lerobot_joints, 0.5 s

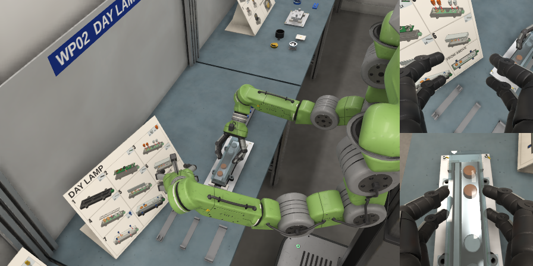R joints 3 -13 62 41 83 -113 35, 503 -38 67, 0 72 -69, 100 -1 0, 43, tips 18 -30 146, 18 30 147, -18 34 147, -18 -34 147. L joints 24 -10 68 60 88 -119 71, 586 218 240, 48 -59 -65, -77 -63 0, 60, tips 18 38 147, 18 -38 147, -18 -38 146, -18 38 146. Torso joints 785. Base. Camera 196 787 1172, 31 -60 -74, -91 -41 -5
{"right_j1.pos": 3.1, "right_j2.pos": -12.6, "right_j3.pos": 62.0, "right_j4.pos": 41.0, "right_j5.pos": 83.4, "right_j6.pos": -112.7, "right_j7.pos": 35.3, "right_grip.pos": 34, "right_thumb_x.pos": 18.4, "right_thumb_y.pos": -29.6, "right_thumb_z.pos": 146.5, "right_index_x.pos": 18.4, "right_index_y.pos": 29.6, "right_index_z.pos": 146.6, "right_middle_x.pos": -18.4, "right_middle_y.pos": 33.8, "right_middle_z.pos": 146.8, "right_ring_x.pos": -18.4, "right_ring_y.pos": -33.7, "right_ring_z.pos": 146.8, "left_j1.pos": 23.8, "left_j2.pos": -10.4, "left_j3.pos": 67.6, "left_j4.pos": 60.2, "left_j5.pos": 88.3, "left_j6.pos": -119.1, "left_j7.pos": 70.9, "left_grip.pos": 47, "left_thumb_x.pos": 18.4, "left_thumb_y.pos": 37.9, "left_thumb_z.pos": 146.6, "left_index_x.pos": 18.4, "left_index_y.pos": -37.7, "left_index_z.pos": 146.9, "left_middle_x.pos": -18.4, "left_middle_y.pos": -38.0, "left_middle_z.pos": 146.5, "left_ring_x.pos": -18.4, "left_ring_y.pos": 37.9, "left_ring_z.pos": 146.5, "t1.pos": 784.9, "forward.pos": 0.0, "left.pos": 0.0, "turn_left.pos": 0.0}

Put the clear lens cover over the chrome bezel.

{"right_j1.pos": 3.3, "right_j2.pos": -12.7, "right_j3.pos": 62.0, "right_j4.pos": 41.0, "right_j5.pos": 83.3, "right_j6.pos": -112.7, "right_j7.pos": 35.1, "right_grip.pos": 35, "right_thumb_x.pos": 18.4, "right_thumb_y.pos": -29.5, "right_thumb_z.pos": 146.2, "right_index_x.pos": 18.4, "right_index_y.pos": 29.9, "right_index_z.pos": 146.7, "right_middle_x.pos": -18.4, "right_middle_y.pos": -6.3, "right_middle_z.pos": 131.8, "right_ring_x.pos": -18.4, "right_ring_y.pos": 6.3, "right_ring_z.pos": 131.8, "left_j1.pos": 23.8, "left_j2.pos": -10.4, "left_j3.pos": 67.6, "left_j4.pos": 60.3, "left_j5.pos": 88.3, "left_j6.pos": -119.1, "left_j7.pos": 70.9, "left_grip.pos": 48, "left_thumb_x.pos": 18.4, "left_thumb_y.pos": 38.4, "left_thumb_z.pos": 146.6, "left_index_x.pos": 18.4, "left_index_y.pos": -37.4, "left_index_z.pos": 146.9, "left_middle_x.pos": -18.4, "left_middle_y.pos": -38.3, "left_middle_z.pos": 146.5, "left_ring_x.pos": -18.4, "left_ring_y.pos": 37.6, "left_ring_z.pos": 146.5, "t1.pos": 784.9, "forward.pos": -0.1, "left.pos": 0.1, "turn_left.pos": 0.0}
